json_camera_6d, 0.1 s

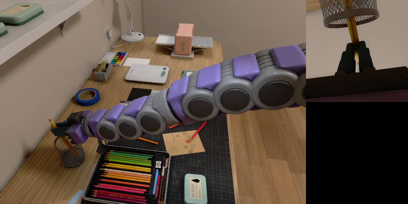R -303 87 694, -90 13 41, -25 62 -74, 13. Camera 651, -1 -77 -64
{"arm": {"position": [-0.303, 0.087, 0.694], "rotation": [0.349, 0.775, 0.527, -0.251, 0.619, -0.745], "gripper": 0.013}}

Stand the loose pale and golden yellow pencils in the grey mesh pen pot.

{"arm": {"position": [-0.300, 0.101, 0.705], "rotation": [0.345, 0.776, 0.529, -0.251, 0.619, -0.745], "gripper": 0.009}}
